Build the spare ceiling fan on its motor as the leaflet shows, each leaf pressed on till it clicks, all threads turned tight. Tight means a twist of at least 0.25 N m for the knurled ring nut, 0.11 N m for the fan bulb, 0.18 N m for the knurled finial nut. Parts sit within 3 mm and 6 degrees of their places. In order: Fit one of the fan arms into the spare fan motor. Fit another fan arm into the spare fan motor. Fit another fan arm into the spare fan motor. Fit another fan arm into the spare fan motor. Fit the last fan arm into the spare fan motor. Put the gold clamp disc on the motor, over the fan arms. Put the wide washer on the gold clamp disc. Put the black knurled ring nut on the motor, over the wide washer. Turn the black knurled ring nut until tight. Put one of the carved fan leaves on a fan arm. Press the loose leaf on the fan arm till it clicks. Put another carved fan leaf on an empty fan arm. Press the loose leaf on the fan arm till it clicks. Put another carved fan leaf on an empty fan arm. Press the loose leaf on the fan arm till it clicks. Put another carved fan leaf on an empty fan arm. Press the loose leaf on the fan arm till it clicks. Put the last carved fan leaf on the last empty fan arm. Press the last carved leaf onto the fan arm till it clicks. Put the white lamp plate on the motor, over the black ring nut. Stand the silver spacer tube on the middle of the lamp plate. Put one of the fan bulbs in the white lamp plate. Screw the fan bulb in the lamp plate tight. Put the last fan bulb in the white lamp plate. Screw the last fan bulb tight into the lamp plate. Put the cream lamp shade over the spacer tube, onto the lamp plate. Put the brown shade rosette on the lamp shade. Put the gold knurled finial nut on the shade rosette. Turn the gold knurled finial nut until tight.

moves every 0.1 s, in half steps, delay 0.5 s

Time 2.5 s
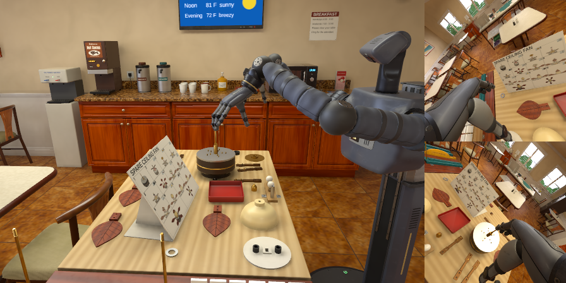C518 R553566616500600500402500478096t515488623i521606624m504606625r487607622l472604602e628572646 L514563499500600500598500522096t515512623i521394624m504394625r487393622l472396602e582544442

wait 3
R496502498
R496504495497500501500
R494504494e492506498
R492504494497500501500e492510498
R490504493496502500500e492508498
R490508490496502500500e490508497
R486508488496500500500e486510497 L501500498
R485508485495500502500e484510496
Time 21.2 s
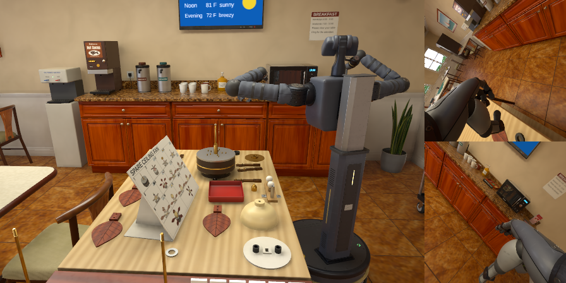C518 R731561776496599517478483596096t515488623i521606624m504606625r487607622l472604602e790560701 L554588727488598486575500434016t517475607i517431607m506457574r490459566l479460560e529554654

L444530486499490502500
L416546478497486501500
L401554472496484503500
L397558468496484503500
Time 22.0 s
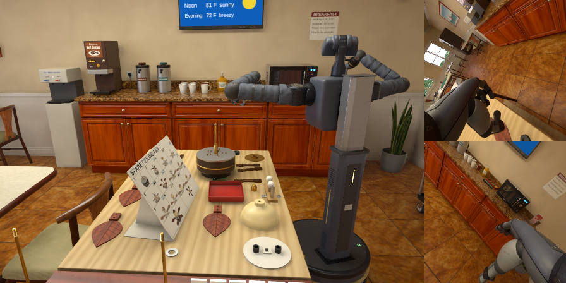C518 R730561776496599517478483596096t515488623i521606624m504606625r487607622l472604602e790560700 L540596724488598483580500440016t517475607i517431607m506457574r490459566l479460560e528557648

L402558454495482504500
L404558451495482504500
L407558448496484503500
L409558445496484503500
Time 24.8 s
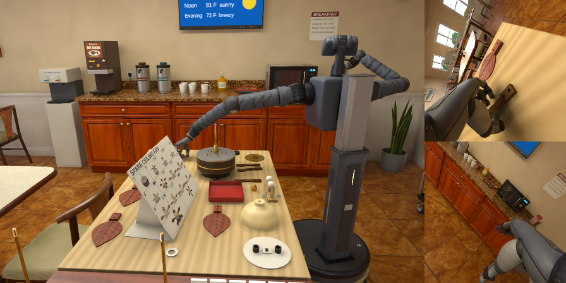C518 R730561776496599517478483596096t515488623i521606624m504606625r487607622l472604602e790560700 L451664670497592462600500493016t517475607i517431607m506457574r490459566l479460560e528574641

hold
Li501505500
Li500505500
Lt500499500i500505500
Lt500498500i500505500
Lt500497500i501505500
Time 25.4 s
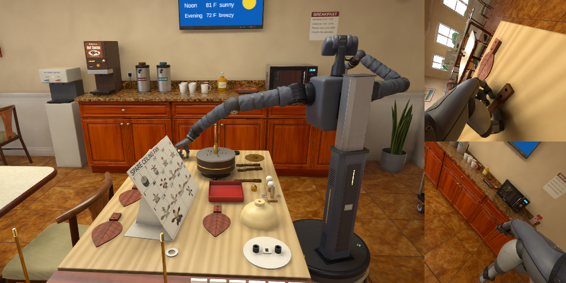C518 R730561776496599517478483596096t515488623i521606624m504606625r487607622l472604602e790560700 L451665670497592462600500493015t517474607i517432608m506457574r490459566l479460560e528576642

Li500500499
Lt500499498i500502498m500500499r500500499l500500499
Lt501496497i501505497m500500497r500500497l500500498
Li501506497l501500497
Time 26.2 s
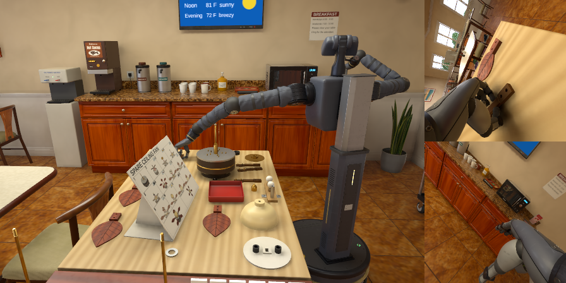C518 R730561776496599517478483596096t515488623i521606624m504606625r487607622l472604602e790560700 L451665670497592462600500493005t517468606i518440607m506457574r490460566l478460559e528576642

Lm500500497r500499498l500500498
hold
L503484504500502500500
L507458508500508500500
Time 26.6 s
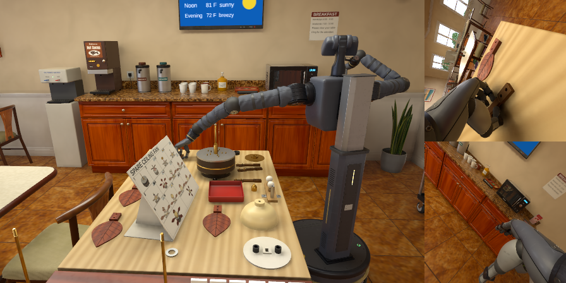C518 R730561776496599517478483596096t515488623i521606624m504606625r487607622l472604602e790560700 L451665670497592462600500493004t518468606i518440607m506456569r490460561l479460556e528576642

L516436525500522500500
L532426546501542498500
L541424563501554498500m500499500r500499499l500499499
L546426567500558500500t500498499i501504498m500499499r500499498
L546430570500558500500t500497499i501505498m500499498l500499498
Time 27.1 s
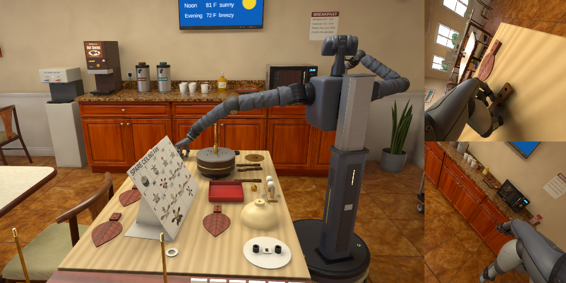C518 R730561776496599517478483596096t515488623i521606624m504606625r487607622l472604602e790560700 L451663671497592462600500492005t518468606i518440607m506456566r490459559l479460554e528575641

L549432569501558498500t500496498i501506497r499499498
L554432565501558498500m500500498
L558430561500558500500t499495498i501507497
L562428554500558500500
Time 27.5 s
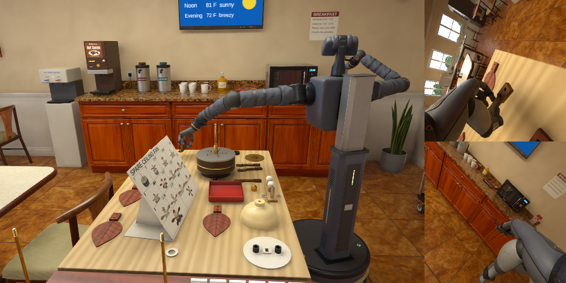C518 R730561776496599517478483596096t515488623i521606624m504606625r487607622l472604602e790560700 L458647681485592465592500460005t518468606i518440607m506456566r490458559l478459553e527566629

L566428546501558498500e506496467
L570428542501558498500t500495497e507500470
L572430539501560498500e504500475
L574430535499560497500e502498483
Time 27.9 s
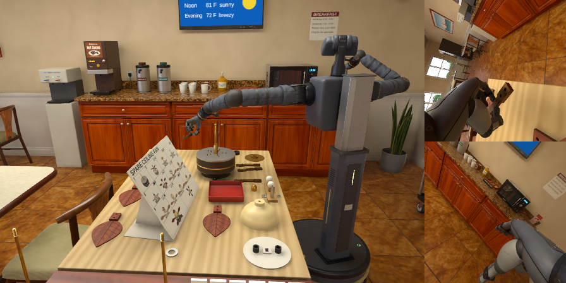C518 R730561776496599517478483596096t515488623i521606624m504606625r487607622l472604602e790560700 L468632696471592475566500425005t518467606i518441608m506455563r490457557l478459552e528563620

L576430532499558497500e501500489
L578430528501558498500e501500498
L579432526501558498500e498500504
L580432524499558497500e497500514
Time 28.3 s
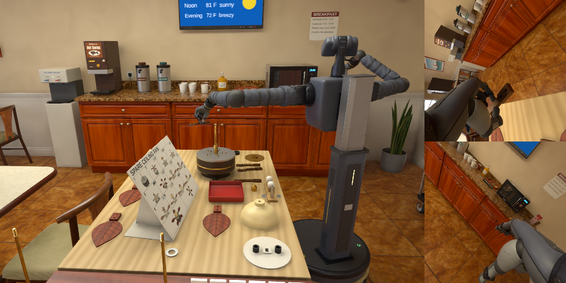C518 R730561776496599517478483596096t515488623i521606624m504606625r487607622l472604602e790560701 L483616707463592490528500404005t518467606i518441608m506455563r489457557l478459552e529561613

L581432523499558497500
L573438521499552497500
L557452517499542497500
L536470510499526497500
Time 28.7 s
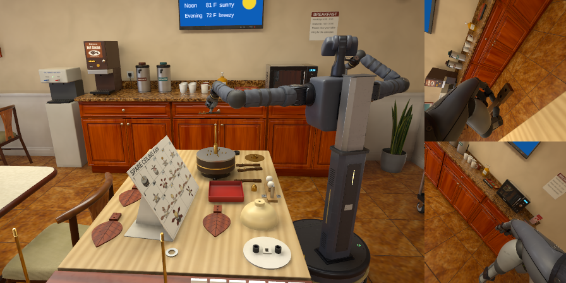C518 R730561776496599517478483596096t515488623i521606624m504606625r487607622l472604602e790560701 L499601714462592506485500401005t518467606i518441608m506455563r489457557l478459552e530561610

L514488503
L504498502500502500500
L500500500
hold
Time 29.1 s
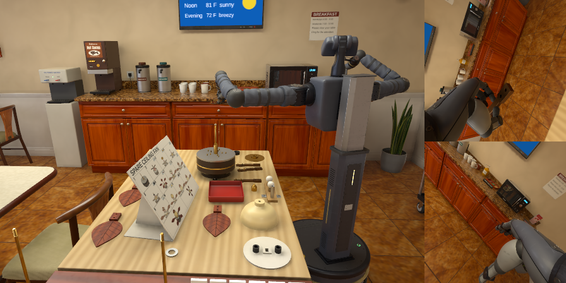C518 R730561776496599517478483596096t515488623i521606624m504606625r487607622l472604602e790560700 L515587719467592521447500415005t518467606i518441608m506455563r489457557l478459552e529561614

B500500503
B500500512
B500500525
L497500496 B500500538
R496498500 B500500550
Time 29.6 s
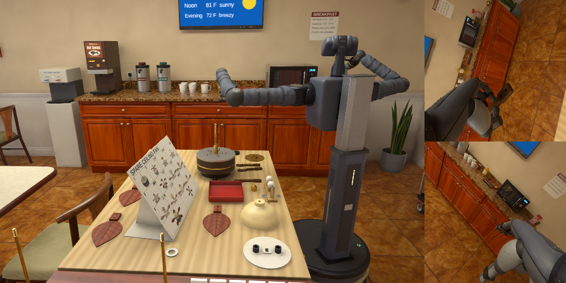C518 R730561776496599517478483596096t515488623i521606624m504606625r487607622l472604602e790560700 L519585720469592523440500420005t518467606i518441608m506455563r489457557l478459552e529561616

L497500496 B500500559
R497500501 B500500567
R498500499 B500500572
B500500575
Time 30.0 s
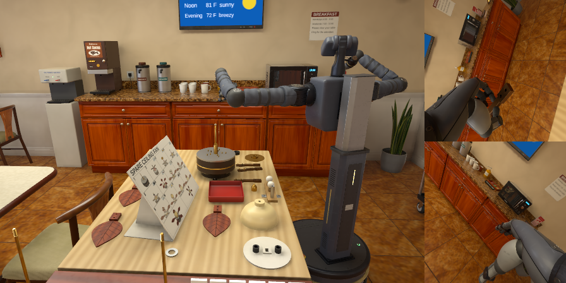C518 R726561778495599517475483595096t515488623i521606624m504606625r487607622l472604602e788560705 L516585714468592522443500418005t518467606i518441608m506455563r489457557l478459552e529561611

L501500498 B500500576
B500500574
B500500570
B500500564
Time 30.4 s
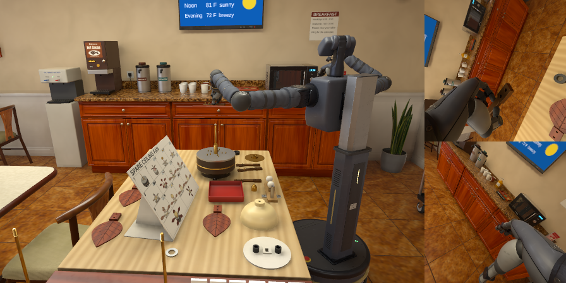C518 R699561786493599515459483590096t515488623i521606624m504606625r487607622l472604602e773560724 L503585687465592516458500409005t518467606i518441608m506455563r489457557l478459552e534561588

B500500556
B500500546
L501498503 B500500534
R504500502 B500500522
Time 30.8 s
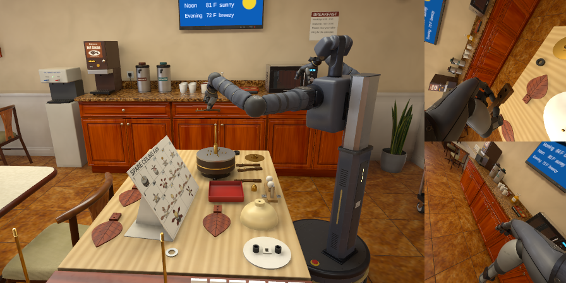C518 R662561788489599513440483578096t515488623i521606624m504606625r487607622l472604602e748560746 L494585648463592508480500402005t518467606i518441608m506455563r489457557l478459552e547561558

hold
R505500503 L502498505
hold
hold
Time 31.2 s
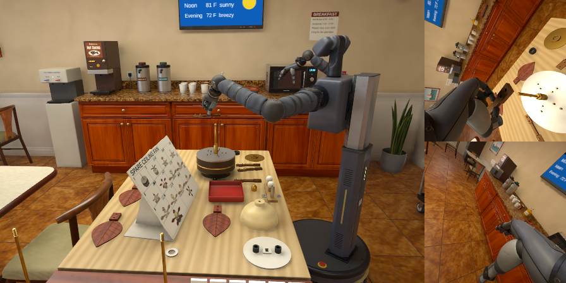C518 R635561785487599511427483567096t515488623i521606624m504606625r487607622l472604602e727560758 L494585617462592501497500400005t518467606i518441608m506455563r489457557l478459552e561561539

hold
Lt500496498i501507495r500499499
hold
hold
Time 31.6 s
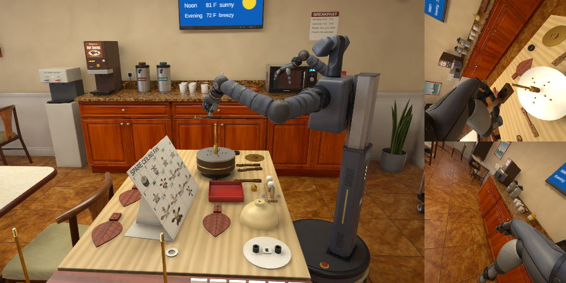C518 R629561784487599511425483564096t515488623i521606624m504606625r487607622l472604602e722560760 L494585611462592500501500400005t518467606i518441608m506455563r489457557l478459552e565561535

L477514501500508500500
L450532505500518500500
L427550509500524500500
L416562512500528500500
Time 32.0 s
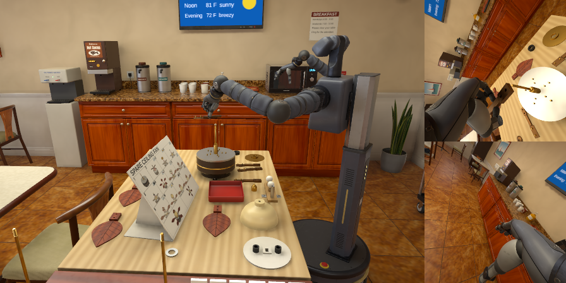C518 R629561784487599511425483564096t515488623i521606624m504606625r487607622l472604602e723560760 L494585612462592500501500400005t518467606i518441608m506455563r489457556l478459551e564561535

L416572517500532500500
L426576524500532500500
L450582534499532502500
L478586545499532502500
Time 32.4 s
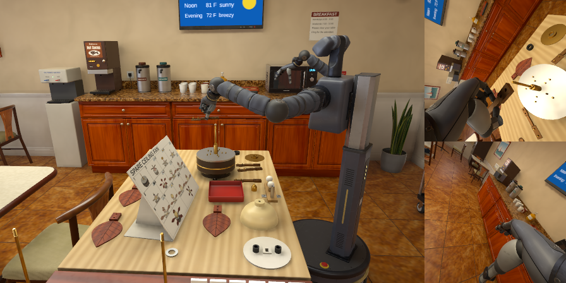C518 R630560784487598511425483564096t515488623i521606624m504606625r487607622l472604602e723560760 L489588612462592502494500400005t518467606i518441608m506455563r490457556l478459551e561560538

L520580552499532502500
L554568556502532501500e498516508
L570560556502532501500
L570556551500530500500
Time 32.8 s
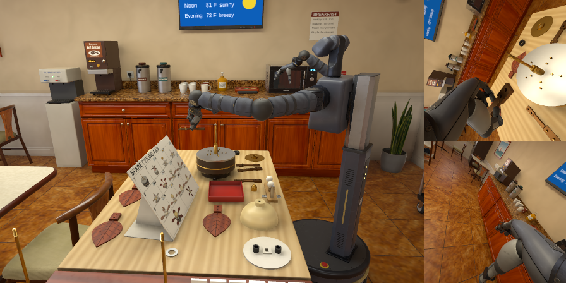C518 R629561784487599511425483564096t515488623i521606624m504606625r487607622l472604602e723560760 L472603616464593511472501404005t518467606i518441608m506455563r490457556l478459551e549562553

L554552538500522500500
L532542524500514500500
L517524511
hold
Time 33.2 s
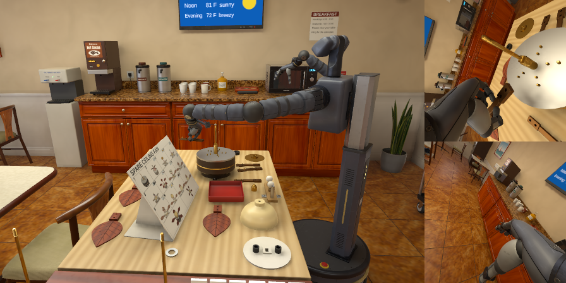C518 R629561784487599511425483564096t515488623i521606624m504606625r487607622l472604602e723560760 L474621628468593520450501414005t518467606i518441608m506455563r490457556l478459551e543567563

hold
hold
hold
hold
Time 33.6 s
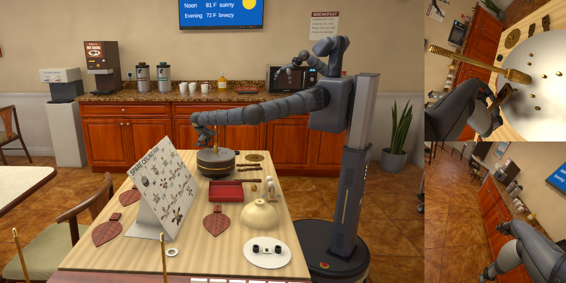C518 R629561784487599511425483564096t515488623i521606624m504606625r487607622l472604602e722560760 L486632637471593525436500423005t518467606i518441608m506455563r490457556l478459551e544571563

L500506500500508500500
L503510499500514500500
L502508501500510500500
hold
hold
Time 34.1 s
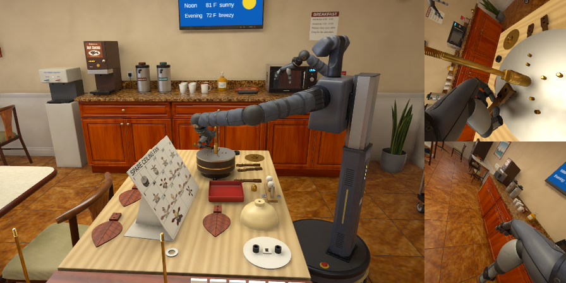C518 R629561784487599511425483564096t515488623i521606624m504606625r487607622l472604602e722560760 L487633637471593525435501424005t518467606i518441608m506455563r490457556l478459551e544571563

L503498499
hold
hold
L500500500
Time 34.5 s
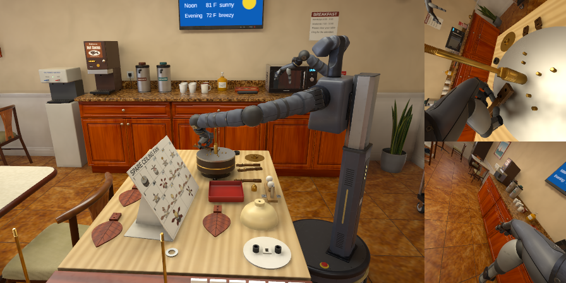C518 R629561784487599511425483564096t515488623i521606624m504606625r487607622l472604602e722560760 L487635637473592527430501428005t518467607i518441608m506455563r490457556l478459551e543572565

L502502501
L502504501
L501506498
L501508498
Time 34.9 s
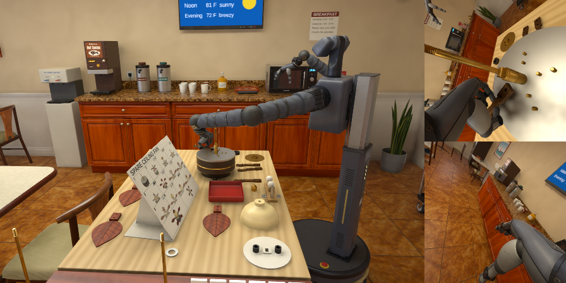C518 R629561784487599511425483564096t515488623i521606624m504606625r487607622l472604602e722560760 L487635637473592527430500428005t518467607i518441608m506455563r490457556l478459551e543572565

L500510500
L500508500
L501506498
hold
hold
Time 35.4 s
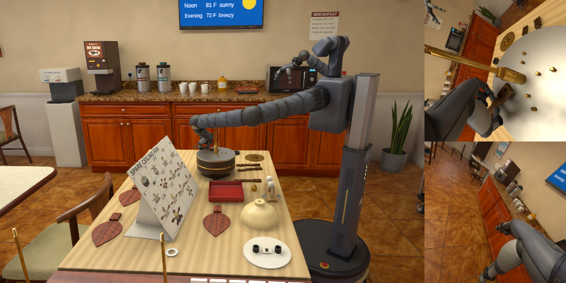C518 R630561784487599511425483564096t515488623i521606624m504606625r487607622l472604602e722560760 L487636637473592527430501428005t518467606i518441608m506455563r490457556l478459551e543572565

L499500497500494500500
L497500496500490500500
hold
L501500498500498500500
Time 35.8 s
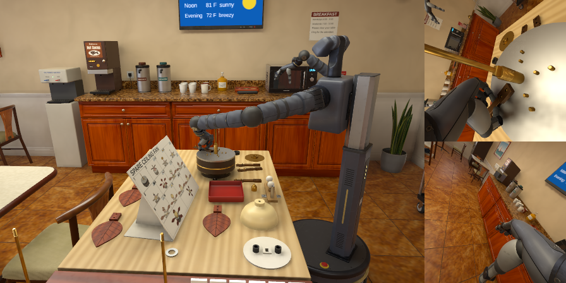C518 R630561784487599511425483564096t515488623i521606624m504606625r487607622l472604602e722560760 L487637637473592527430501428005t518468607i518441607m506455563r490457556l478459551e543573566

hold
hold
Lt500498499i501504498
L500498500t501500500i500501500
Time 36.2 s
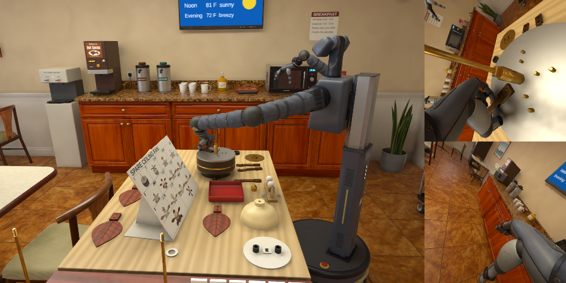C518 R630561784487599511425483564096t515488623i521606624m504606625r487607622l472604602e722560760 L487637637472592526433501426005t518468607i518441607m506455563r490457556l478459551e543573565

Lt500502500i500499500
L500492500t500503500i500497500
L498474499498496499500t500505501i500496499
L495456497497488496500t499506500i499493500m500501503r500501502l500500502
L485454490494470490500i499494500m500500506r500502506l500501504
L475462482491454484500m500501507r500501504l500501503e503476490
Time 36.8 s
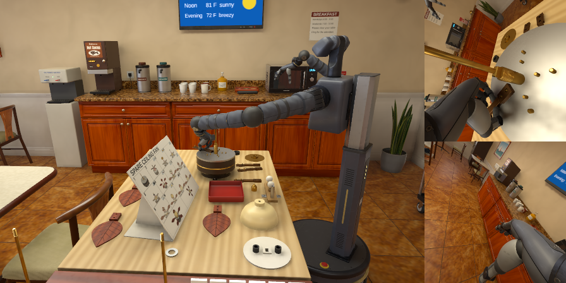C518 R629561784487599511425483564096t515488623i521606624m504606625r487607622l472604602e722560760 L487637637472593525434501425005t518468607i518440608m506455563r490457556l478459551e543573564

L467476478490446481500m500500506r500503504l501502504e499478497
L462484473491446479500m500500505r500501504l501501504
L461490470493446478500r500501504l501501503
L461494470495446479500m500500502
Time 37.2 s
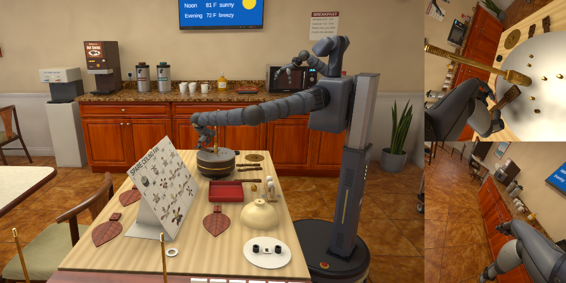C518 R629561784487599511425483564096t515488623i521606624m504606625r487607622l472604602e722560760 L486631636472594522439501421014t517474607i518434607m506456565r490457557l478459552e544571563

L460496469498446478500r500500502l500500501
L460500469501444478500
L460506469502444479500
L461512468504446480500
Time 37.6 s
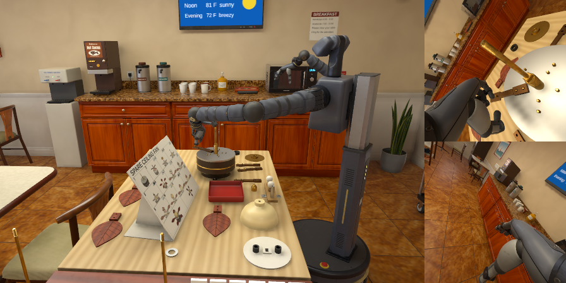C518 R629561784487599511425483564096t515488623i521606624m504606625r487607622l472604602e723560760 L479626630482598506474501403017t517475607i517431607m506456573r490460564l478461558e544567563

L462518469507446479500
L465524472509446480500e493504512
L470532475510446481500
L476538478513446484500
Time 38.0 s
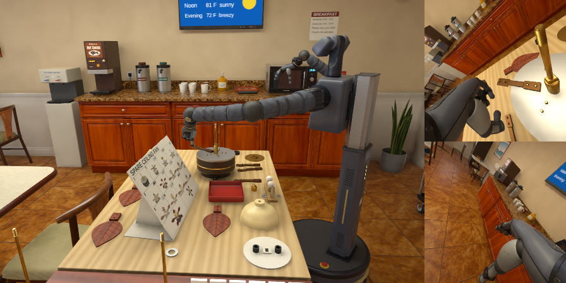C518 R630561784487599511425483564096t515488623i521606624m504606625r487607622l472604602e723560760 L471626623498600500516501401017t517475607i517431607m506456574r490460566l478461559e543567564

L481544481515446485500
L485546481516446486500
L490546485518446487500
L492548489519446490500
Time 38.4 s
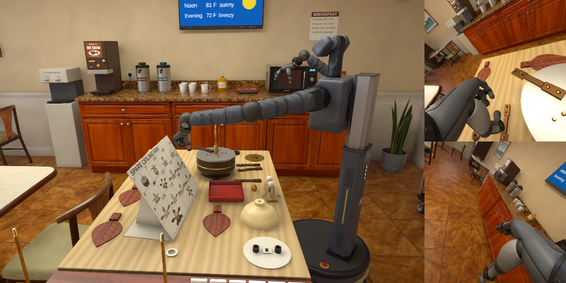C518 R630561784487599511425483564096t515488623i521606624m504606625r487607622l472604602e723560760 L464630617513599508554500416017t517475607i517431607m506456574r490460566l478461559e542568567

L498550492520444492500
L499548493522446493500
L500540496518458496500e509504487
L502528496513470498500e504498493
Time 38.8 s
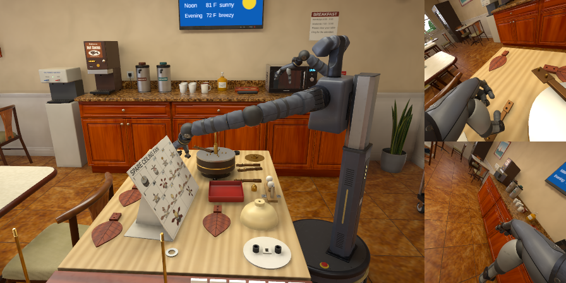C518 R629561784487599511425483564096t515488623i521606624m504606625r487607622l472604602e723560760 L460640614517595526583500445017t517475607i517431607m506456574r490460566l478461559e543572565

L503514499507484499500
L502504501502494501500
L500500500
hold
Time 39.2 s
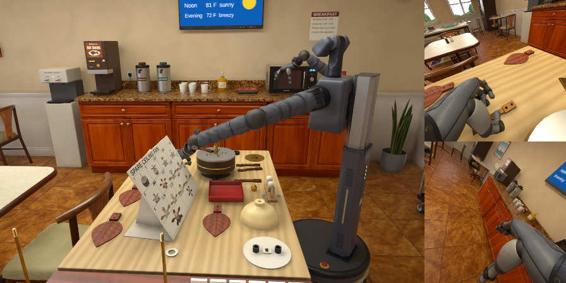C518 R630561784487599511425483564096t515488623i521606624m504606625r487607622l472604602e722560760 L459650613509588546598500481017t517475607i517431607m506456574r490460566l478461559e546575560

L500502500
L499514502
L497528501500498500500
L497544501
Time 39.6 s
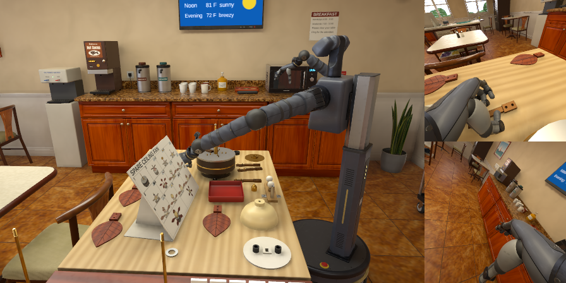C518 R630561784487599511425483564096t515488623i521606624m504606625r487607622l472604602e723560760 L459653613504586550600500492017t517475607i517431607m506456574r490460566l478461559e546575559

L496548500498498499500
L499542502
L500530500
L501516498
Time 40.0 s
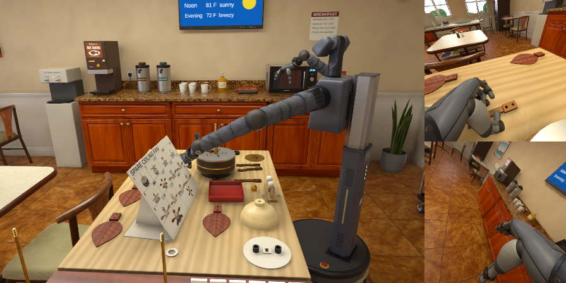C518 R630561784487599511425483564096t515488623i521606624m504606625r487607622l472604602e723560760 L459655613504586550600500492017t517475607i517431607m506456574r490460566l478461559e546576560

hold
Ll501500501
hold
Lt501495500i501504501
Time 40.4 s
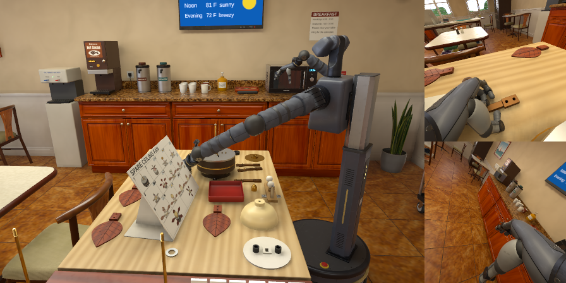C518 R629561784487599511425483564096t515488623i521606624m504606625r487607622l472604602e723560760 L458664613504587550600499493017t517475607i517431607m506456574r490460566l478461559e546582564

hold
Li500505500
Lt500498500i500505500
Lt500498500i500505500
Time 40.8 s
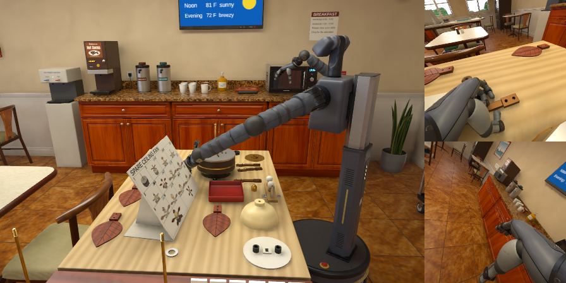C518 R630561784487599511425483564096t515488623i521606624m504606625r487607622l472604602e723560760 L458665613504587549600500493017t517475607i517431607m506456574r490460566l479461559e546584565

Lt500498500i501505500
Lt500501500i501506500
Lt500502500i501506500
Lt500498499i500502499
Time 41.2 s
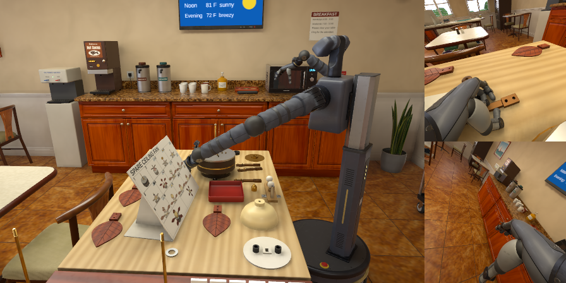C518 R630561784487599511425483564096t515488623i521606624m504606625r487607622l472604602e723560760 L458665613503587549600500493010t518471607i518436608m506456574r490460566l479461559e546584565

Lt500494498i500503497m500500498r500500498l500500498
Lt501491497i501505496m500500497r500500497
Lm500500497r500500497l501500497
Lt500494497m500500497r500500497
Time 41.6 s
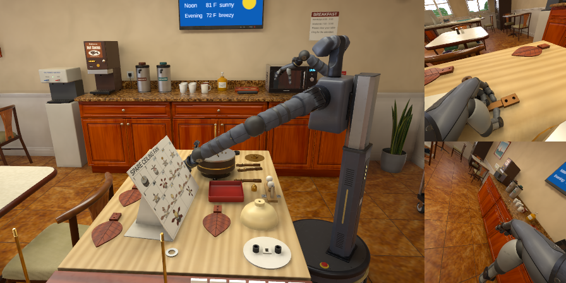C518 R630561784487599511425483564096t515488623i521606624m504606625r487607622l472604602e723560760 L458665613503587549600500493006t518470607i519442609m506456574r490460566l479461560e546584565

Lm500500497r500500497l501499497
Li501507496m500500497r500500497
hold
Lm500500497r500499497l500500498
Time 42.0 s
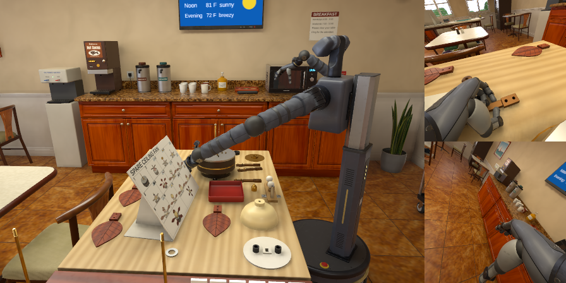C518 R630561784487599511425483564096t515488623i521606624m504606625r487607622l472604602e723560760 L458665613504587549600500493005t518468607i518442608m506456572r490460564l479461558e546584565

L500498500
L500474500m500500497r500499497l500500498
L500444500t500496497i501506496m500500497l500499498
L500410500t500497498i501506497m500499498r500499498
L503394499t500498498i501505497l500499499
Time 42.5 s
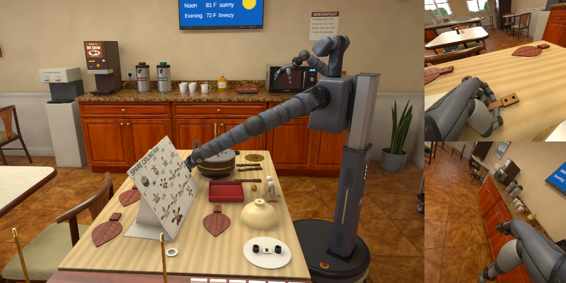C518 R630561784487599511425483564096t515488623i521606624m504606625r487607622l472604602e723560760 L458665613504587549600500493004t518468607i518441608m506456568r490460561l479460554e546584565

L503392499500506500500t500497498i501506497r499499499
L505404498500516500500
L517430498501532498500t500496497i502507496
L532456499501548498500
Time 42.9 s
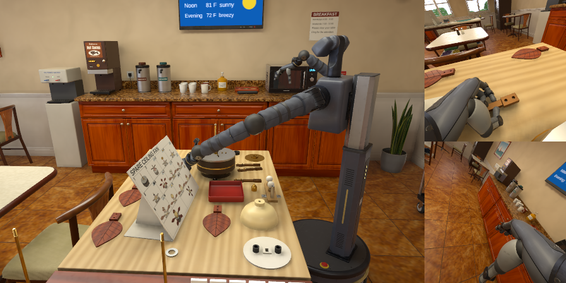C518 R629561784487599511425483564096t515488623i521606624m504606625r487607622l472604602e723560760 L458659613504587549600500493004t518468607i518441608m506456564r490459557l479460552e546579562

L547478500500556500500i501508496
L556492501502556501500
L560498498503554499500
L560500498501554498500
